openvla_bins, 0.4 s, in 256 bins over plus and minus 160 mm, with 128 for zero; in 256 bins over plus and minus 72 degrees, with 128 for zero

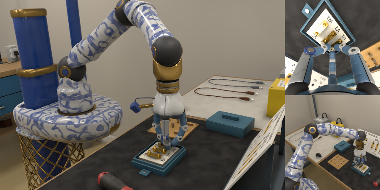R 73 130 749, 5 95 30, 28 -31 91, 11, tips 0 -14 147, 11 6 145, -12 7 146. Base. Camera 402, -5 -95 -31

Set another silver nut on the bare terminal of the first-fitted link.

128 124 127 128 128 128 26 128 128 128 129 128 128 128 128 128 128 128 128
